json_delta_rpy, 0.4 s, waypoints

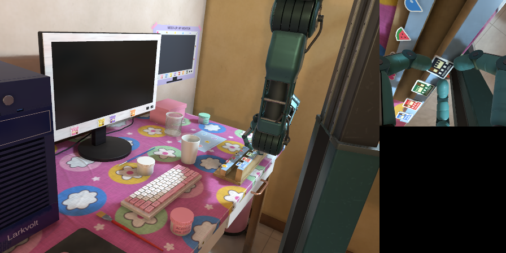R 65 -302 61, 0 0 -100, -94 34 0, 35, tips 0 -26 137, 22 13 137, -23 13 136. Base. Camera 188 798 548, 14 -92 -36, -98 -19 11

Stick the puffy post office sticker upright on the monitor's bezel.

{"arm": {"position": {"x": 0.1, "y": 0.0, "z": 0.0}, "grip": 0.12, "thumb": {"thumb_x": 0.0, "thumb_y": 2.9, "thumb_z": -1.1}, "index": {"index_x": -4.1, "index_y": -2.6, "index_z": -2.0}, "middle": {"middle_x": 3.9, "middle_y": -2.5, "middle_z": -1.1}}, "base": {"forward": -0.1, "left": 0.0, "turn_left": 0.0}}
